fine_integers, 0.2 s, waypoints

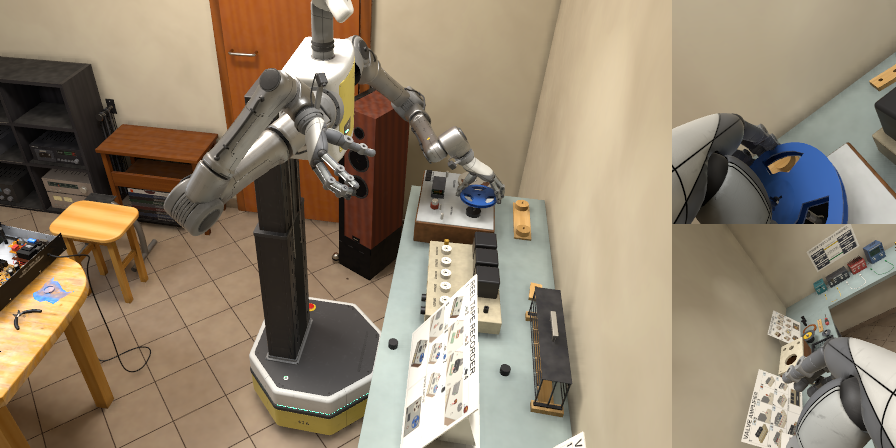R 257 -533 669, 92 -9 -39, -16 -97 -16, 104, tips 9 -10 133, 25 112 135, 7 113 135, -11 113 131. L 552 154 165, 0 1 -100, -100 1 0, 104, tips 8 17 129, 25 -119 131, 7 -120 131, -11 -117 129. Base. Camera 427 -1538 1305, -17 77 -61, 98 21 -1
25744,-53262,66894,-25605,3527,-17027,10370,876,-998,13307,2489,11224,13492,652,11267,13535,-1139,11308,13135,55180,15358,16483,-22099,22224,16,10370,798,1714,12897,2515,-11916,13102,700,-12019,13123,-1132,-11718,12907,0,0,0

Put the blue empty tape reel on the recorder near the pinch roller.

25791,-53238,66912,-25612,3521,-17027,10370,877,-993,13308,2491,11221,13493,655,11266,13535,-1140,11305,13136,54230,14267,15570,-21692,22672,73,10370,603,380,13200,2353,-10784,13454,752,-11359,13267,-1086,-11342,13007,1,-2,-1
